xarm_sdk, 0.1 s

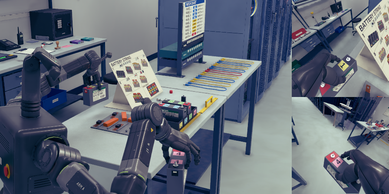R 368 -366 203, 12 28 -95, 92 -38 1, 63, tips 12 26 125, 22 93 127, 4 115 124, -13 111 121, -34 69 111. L 597 610 158, 31 -1 -95, -2 -100 0, 63, tips 13 -25 126, 22 -92 128, 4 -115 124, -13 -111 121, -34 -68 112. Base. Camera -355 -1280 792, 53 79 -31, 83 -56 0
right.set_servo_cartesian([368.0, -366.0, 202.8, 179.5, -17.6, 67.6])
right.set_gripper_position(558)
right.move_thumb(12.3, 26.1, 125.2)
right.move_index(22.0, 93.4, 126.9)
right.move_middle(4.0, 115.0, 123.9)
right.move_ring(-13.1, 110.9, 120.6)
right.move_little(-34.2, 69.1, 111.2)
left.set_servo_cartesian([597.0, 610.1, 158.0, 179.8, -17.9, -1.3])
left.set_gripper_position(561)
left.move_thumb(12.8, -25.0, 126.0)
left.move_index(21.6, -91.8, 127.8)
left.move_middle(4.0, -115.1, 124.3)
left.move_ring(-12.5, -110.8, 120.6)
left.move_little(-33.7, -68.2, 111.8)
base.move(0.0, 0.0, 0.0)

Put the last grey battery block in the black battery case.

right.set_servo_cartesian([366.4, -367.5, 207.9, 179.3, -17.3, 67.7])
right.set_gripper_position(424)
right.move_thumb(10.8, 59.4, 112.6)
right.move_index(24.6, 79.0, 127.9)
right.move_middle(3.9, 114.6, 123.8)
right.move_ring(-13.4, 111.6, 120.6)
right.move_little(-29.9, 56.3, 109.0)
left.set_servo_cartesian([594.1, 581.3, 181.4, 180.0, -17.5, -1.9])
left.set_gripper_position(426)
left.move_thumb(11.1, -62.3, 112.0)
left.move_index(23.5, -75.5, 128.7)
left.move_middle(4.0, -115.2, 124.3)
left.move_ring(-12.5, -110.9, 120.5)
left.move_little(-28.7, -55.8, 109.4)
base.move(-0.1, 0.1, 0.0)
